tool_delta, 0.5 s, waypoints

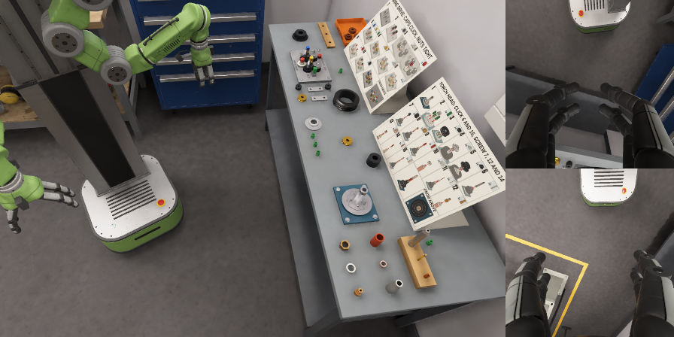R -543 795 378, 0 100 0, 86 0 52, 126, tips 18 -74 147, 18 74 147, -18 74 147, -18 -74 147. L -169 844 969, 0 100 0, -40 0 92, 30, tips 19 23 147, 18 -23 147, -18 -23 147, -18 23 147. Base. Camera 1761, 2 83 55, 100 -2 0

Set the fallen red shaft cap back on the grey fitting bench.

R500500500500500501500i500500500m500500500r500500500 L470491516505483463506t500503500i500497500m500497500r500503500 B500500500
